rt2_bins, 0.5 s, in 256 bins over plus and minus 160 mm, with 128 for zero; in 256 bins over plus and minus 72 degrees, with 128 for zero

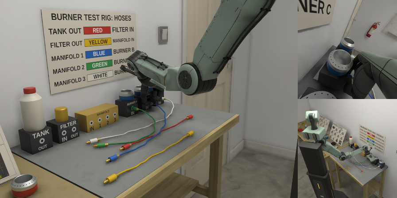R 410 -572 26, 13 -10 -99, -64 -77 0, 0, tips 18 42 127, 24 68 131, 8 54 76, -14 52 67. Base. Camera 304 675 383, 8 -96 -25, -100 -8 -2

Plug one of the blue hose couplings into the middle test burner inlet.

0 123 131 127 128 128 128 255 123 113 137 124 143 140 128 128 128 128 128 128 128 128 128
